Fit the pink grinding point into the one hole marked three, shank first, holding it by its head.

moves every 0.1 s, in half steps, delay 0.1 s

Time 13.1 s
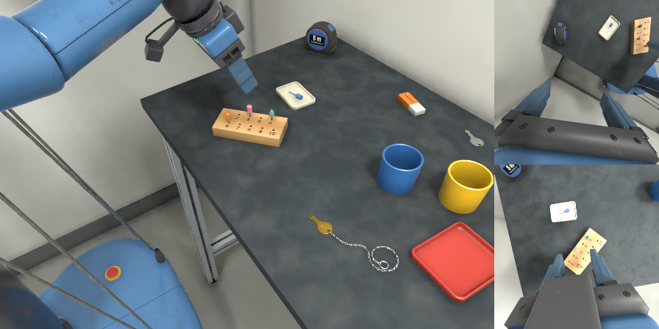C546 R491593393536591520549500413058e430538313 L494550464509600501437506422094e422520429

R492478496
hold
R500498500
hold
hold
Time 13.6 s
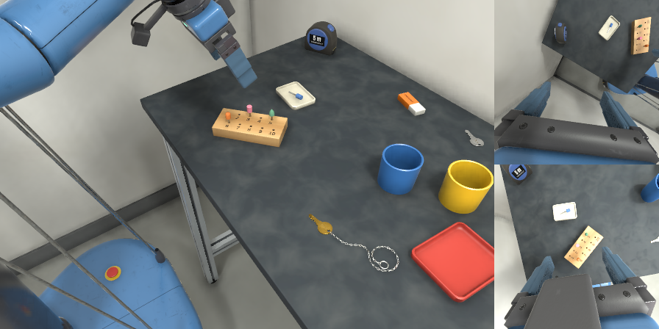C546 R489587392535591520549500413094e429538311 L494550464509600501437506422094e422520429

hold
hold
hold
hold
hold
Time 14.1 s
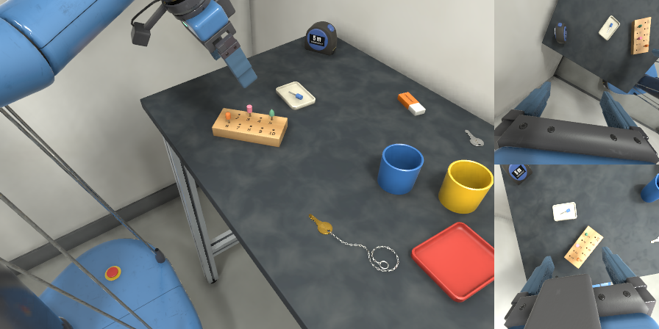C546 R489587392535591520549500413094e429538311 L494550464509600501437506422094e422520429

hold
hold
hold
hold
hold
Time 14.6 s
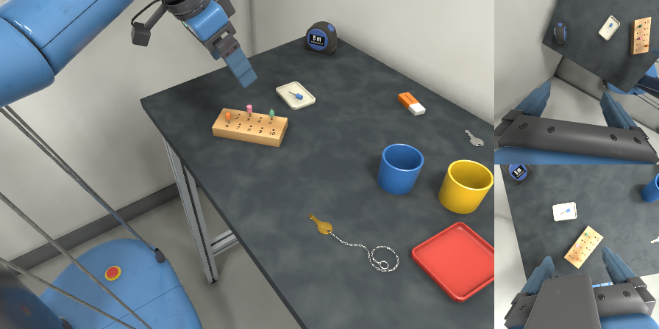C546 R489587392535591520549500413094e429538311 L494550464509600501437506422094e422520429

done
